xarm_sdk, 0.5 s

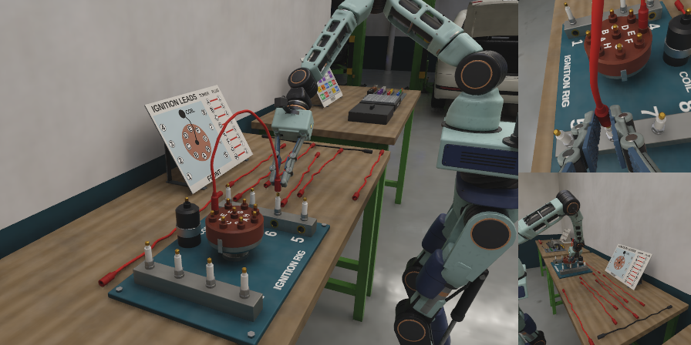R 444 371 960, -6 71 -71, 100 9 0, 14. Base. Camera 98 1234 1328, 39 -85 -36, -91 -42 0
arm.set_servo_cartesian([443.9, 370.7, 960.0, 179.6, -45.2, 95.4])
arm.set_gripper_position(89)
base.move(0.0, 0.0, 0.0)

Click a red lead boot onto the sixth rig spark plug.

arm.set_servo_cartesian([443.9, 365.9, 941.9, 179.8, -49.3, 94.7])
arm.set_gripper_position(0)
base.move(0.1, 0.0, 0.0)
